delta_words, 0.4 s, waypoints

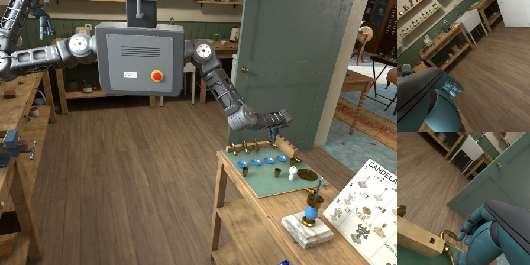R 486 796 1531, 16 98 11, -14 -9 99, 20, tips 15 29 125, 24 64 125, 6 64 125, -10 40 66. L -734 290 1520, 0 100 0, 7 0 -100, 96, tips 15 12 123, 21 -106 124, 4 -106 125, -13 -107 122. Base. Camera 861, 3 46 89, 100 -6 0

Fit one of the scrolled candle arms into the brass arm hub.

R left 5 down 36 away 6 cw 1 tipleft 1 open 1t500500499i500500500m500500500r500500500 L right 0
